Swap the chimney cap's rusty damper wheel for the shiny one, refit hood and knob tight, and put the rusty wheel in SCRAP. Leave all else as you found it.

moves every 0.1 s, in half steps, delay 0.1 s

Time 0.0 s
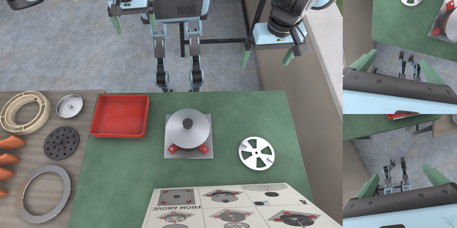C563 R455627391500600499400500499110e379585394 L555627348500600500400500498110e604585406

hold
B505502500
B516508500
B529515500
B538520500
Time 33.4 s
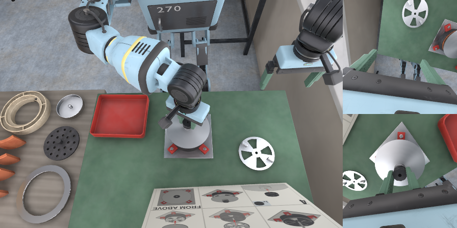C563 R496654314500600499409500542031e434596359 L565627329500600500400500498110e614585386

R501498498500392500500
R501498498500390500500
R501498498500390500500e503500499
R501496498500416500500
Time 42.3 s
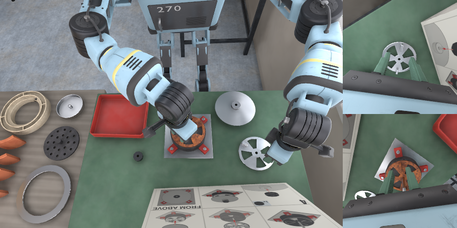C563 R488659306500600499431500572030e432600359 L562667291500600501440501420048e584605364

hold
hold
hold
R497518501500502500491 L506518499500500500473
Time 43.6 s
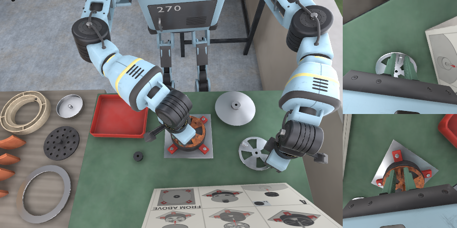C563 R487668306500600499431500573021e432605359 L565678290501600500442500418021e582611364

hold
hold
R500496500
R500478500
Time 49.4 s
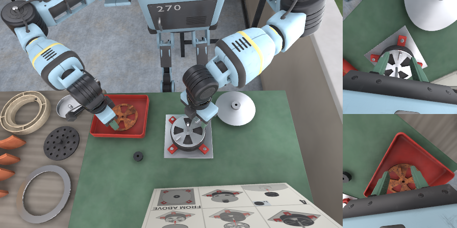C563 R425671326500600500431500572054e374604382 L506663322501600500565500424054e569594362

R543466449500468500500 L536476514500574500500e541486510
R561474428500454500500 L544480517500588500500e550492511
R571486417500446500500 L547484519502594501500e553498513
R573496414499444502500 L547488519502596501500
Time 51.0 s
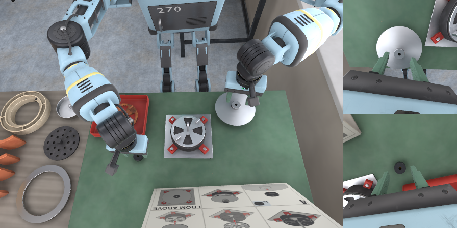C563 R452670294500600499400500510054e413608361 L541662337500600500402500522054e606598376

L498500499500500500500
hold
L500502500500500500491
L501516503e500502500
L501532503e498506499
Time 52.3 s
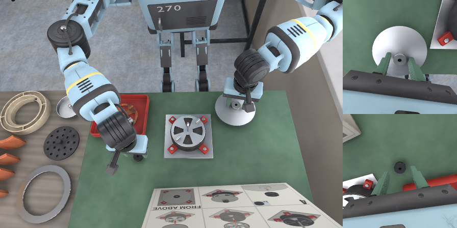C563 R452670294500600499400500510054e413607361 L541670337500600500403500522045e606601376

L500500500500500500460
hold
L498496499
L495478497
L487452491
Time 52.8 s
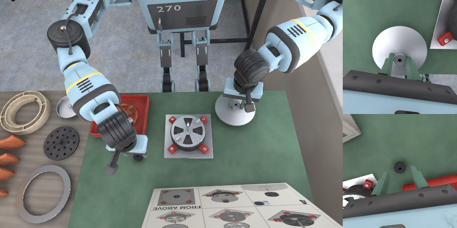C563 R452670294500600499400500510054e413607361 L541670337500600500403500522031e606601376

L463432480
L440422468
L420424458
L412432452e410464463
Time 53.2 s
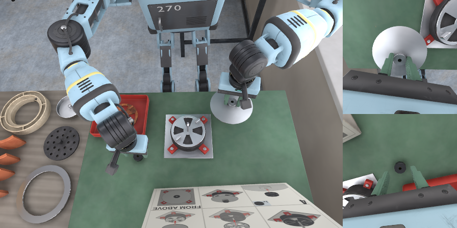C563 R452670294500600499400500510054e413607361 L533656332500600500403500522031e599596372

L407440452e398468467
L404444449e392476472
L404456449e386484478
L409470453
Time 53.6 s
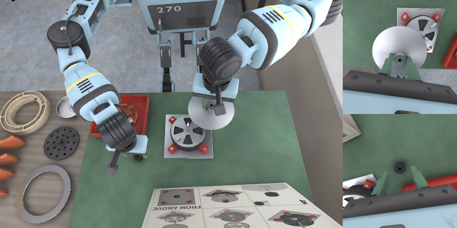C563 R452670294500600499400500510054e413607361 L513643322500600500403500522031e577589365

L433494463
R500500500 L460510477
L485512490
hold
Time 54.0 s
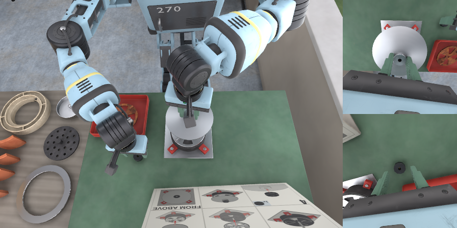C563 R451670294500600499400500510054e413608361 L498640314500600500403500522031e557590362

hold
L500500500
hold
L500504500
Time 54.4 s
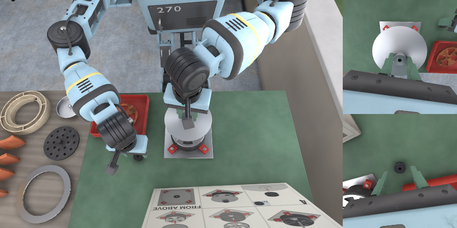C563 R452670294500600499400500510054e413608361 L498641313500600500403500522031e557590362

L499506502
L499508502
L500510500
L500510500
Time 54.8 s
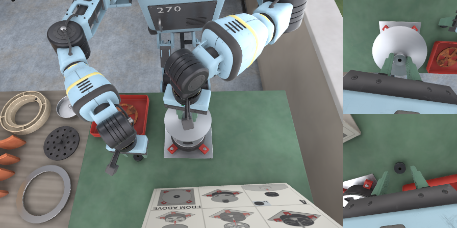C563 R452670294500600499400500510054e413608361 L497642313500600500403500522031e557591362

L500508500
L500504500
hold
hold
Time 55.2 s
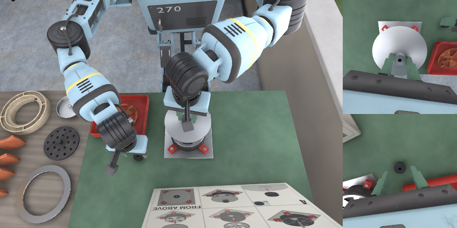C563 R452670294500600499400500510054e413608361 L497644313500600500403500522031e557592362

R500518500500504500491 L500520500
R498534499502508501500 L500542500
R499540497502508501500 L500554500
R501534498 L500552500
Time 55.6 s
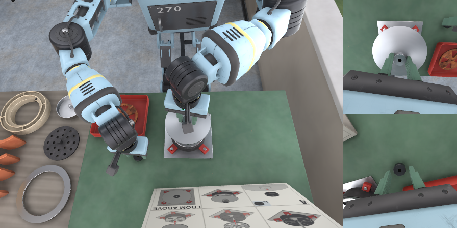C563 R451674294500600500401500513045e414610360 L497649313500600500403500522031e557594361

R502522501 L499540502
L499526502499500502500
L500512500
hold
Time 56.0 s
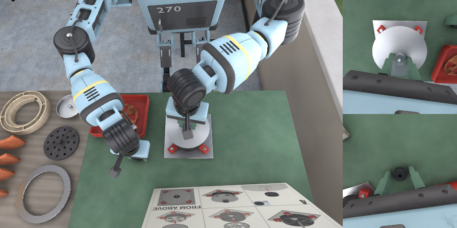C563 R452679294500600500401500514045e415612360 L497658313500600499403500522031e558599361

hold
L500500500
hold
hold
hold
L500498500
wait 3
R500500500500502500460 L500500500500500500523
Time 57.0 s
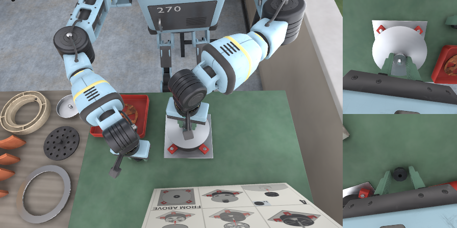C563 R452679294500600500401500514045e415612360 L497658313500600500403500522031e558599361

R500500500500502500460
R500500500500500500464
hold
hold
hold
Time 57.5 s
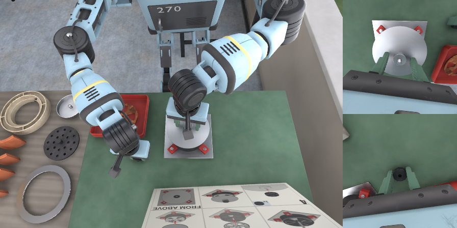C563 R452679294500600500401500515031e415612360 L497658313500600500403500522054e558599361

L500496500
L500480500
R500494500 L504462501
R503474502500498500500 L523456505
R513450506500494500500 L547458512
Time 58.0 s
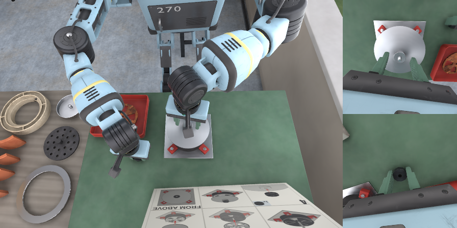C563 R452679294500600500401500515031e415612360 L498654313500600500403500522054e559597361

R535426516500486500500 L575462518
R561416528500476500500 L596464522
R580420535500466500500 L606470524
R591432540500462500500 L608476525
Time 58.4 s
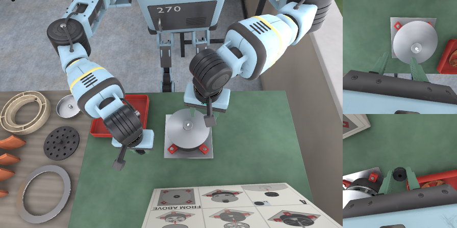C563 R459664297500600500400500504031e415604360 L513645317500600499403500522054e575592364

R597440542501460498500 L610482526e595488538
R600448544501458498500 L610488526e592488546
R602462545500456500500 L603496524
R594480542502460501500 L593508522
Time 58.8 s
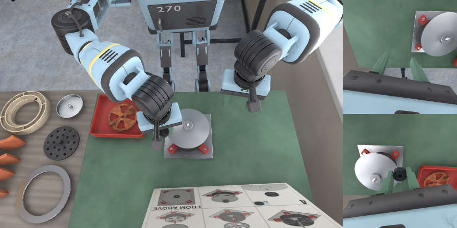C563 R480650307500600499404500473031e424597360 L537641323499600499403499523054e597589372

R570496529500472500500 L565512514
R540516516500484500500 L535524509
R514514507501492498500 L511516502
hold
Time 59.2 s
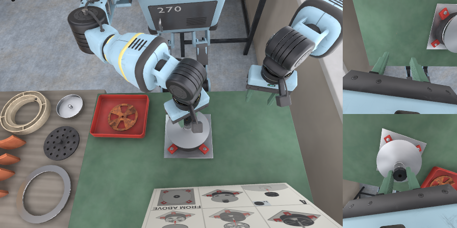C563 R496649314499600500412499452031e434597359 L552644327499600500403499522054e608592379

R500500500 L500500500
hold
hold
hold
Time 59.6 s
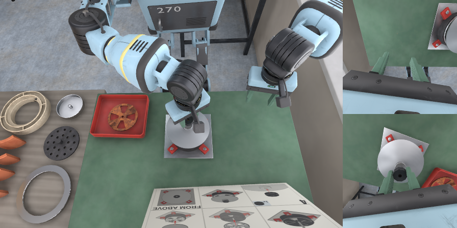C563 R496650314500600500413500451031e434597359 L552645327499600500403500523054e609593379

R498502499
R497506498
R497508498
R498508499
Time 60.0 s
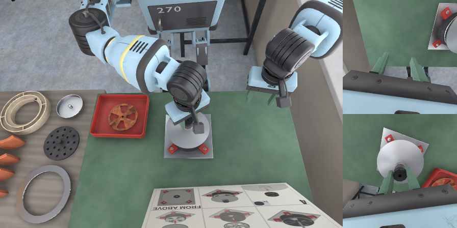C563 R496651314500600500413500451031e434598359 L552645327500600500403500522054e609593379

R500508500
R500510500
R500510500
R499510502
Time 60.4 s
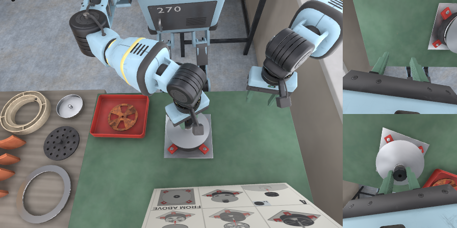C563 R496653313500600500413500451031e434599359 L552645327500600500403500522054e609593379

R499510502
R500510500
R500500500
hold
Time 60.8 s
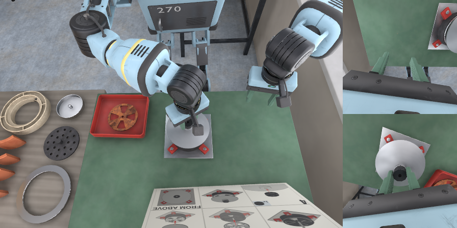C563 R496654314500600500413500451031e434600359 L552645327500600500403500522054e609593379

hold
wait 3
R500500500500546500500
R500500500500594500500
R500500500502608501500
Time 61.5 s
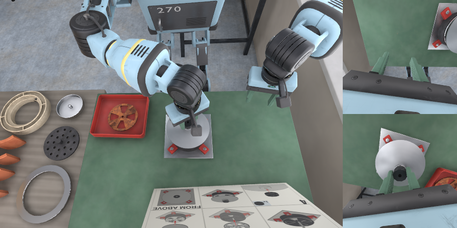C563 R496654314500600500407500464031e434599359 L552645327500600500403500522054e609593379

R500500500502608501500
R500500500502608501500
R500500500501610503500
R500500500501610503500
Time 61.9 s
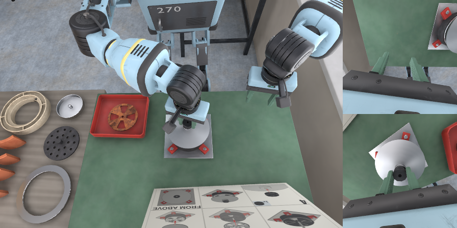C563 R496654314501600500411500545031e434599359 L552645327500600500403500522054e608593379

R500500500502610501500e504490501
R501500498502610501500
R501500498502608501500
R501500498502610501500
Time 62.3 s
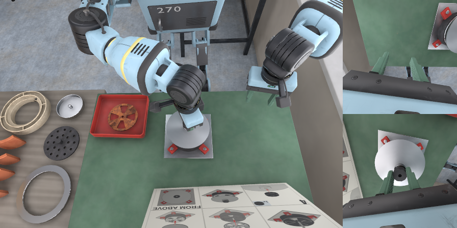C563 R496654314500600500474500596031e434597359 L552645327500600500403500522054e609593379

R501502498502610501500
R501502498502610501500e506490502
R501502498502610501500
R502502497500610500500
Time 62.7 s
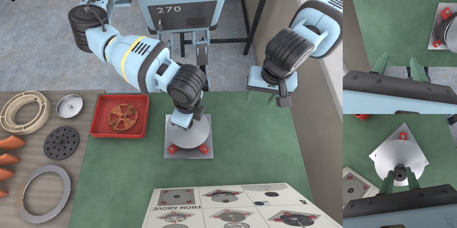C563 R496654314500600500554500584031e434595360 L552645327500600500403500522054e609593379

R501502496500610500500
R501502496500610500500
R501502496500608500500e502484504
R501502496500610500500
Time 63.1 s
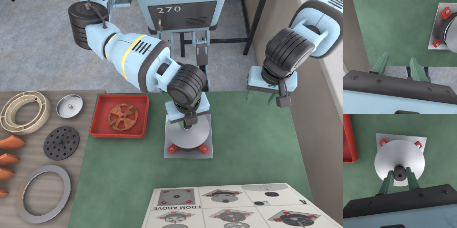C563 R496654314500600500599500517031e435593360 L552645327500600500403500522054e609593379

R499502497502610501500
R498502496502610501500
R498502496502610501500
R498502496502610501500
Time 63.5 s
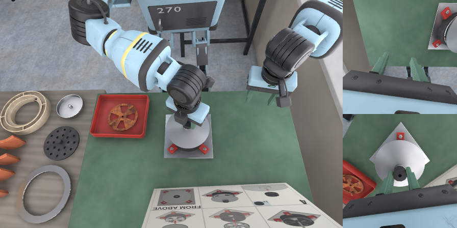C563 R496654314501600500578499438031e435590361 L552645327500600500403500522054e609593379

R498502496502602501500
R498502496502564501500
R497502498502522501500
hold
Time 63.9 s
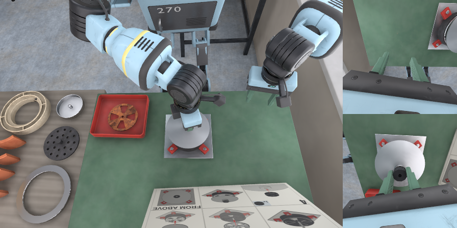C563 R496654314501600499521499402031e436588361 L552645327500600500403500522054e609593379

hold
R497502498502500501513
R497500498502492501500
R497500498502452501500
R497500498500412500500
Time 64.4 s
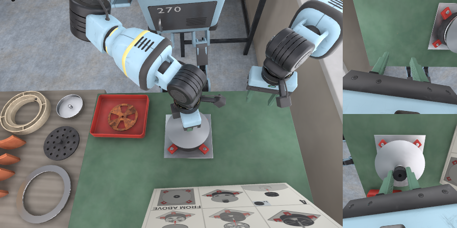C563 R496654314501600500521499402031e436588361 L552645327500600500403500522054e609593379

R497500498500392500500
R498500499500388500500e498510496
R500500500500388500500
R500500500500392500500
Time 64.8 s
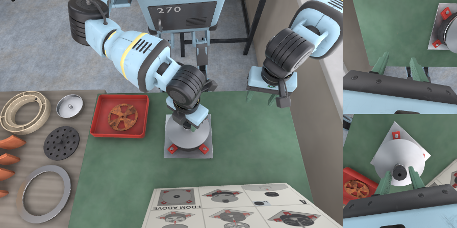C563 R496654314501600500582499443044e435591361 L552645327500600500403500522054e609593379

R500502500500390500500
R500500500500390500500
R500502500500392500500
R501500498498390499500
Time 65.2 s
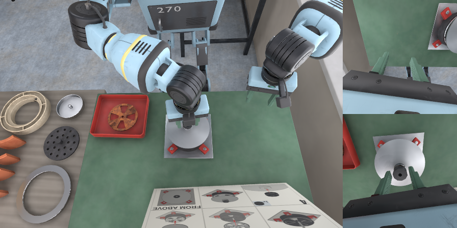C563 R496654314500600500597500522044e435593360 L552645327500600500403500522054e609592379

R502500501500390500500e500504500
R500500500500390500500
R500500500500390500500
R500500500501392498500
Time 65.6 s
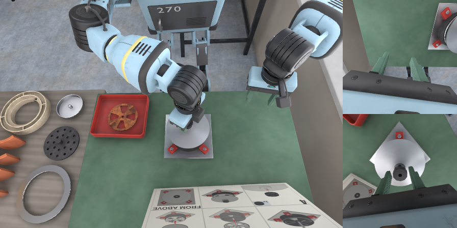C563 R496654314500600500548500588044e435595360 L552645327500600500403500522054e609593379

R500500500501390498500
R500500500498390499500
R500502500498390499500
R500500500500392500500
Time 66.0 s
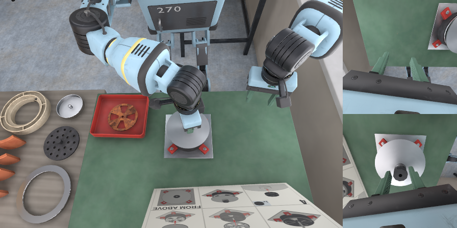C563 R496654314500600500467500594044e434598359 L552645327500600500403500522054e609593379

R500500500500390500500
R500500500500390500500e500502500
R500502500500392500500
R500500500500390500500
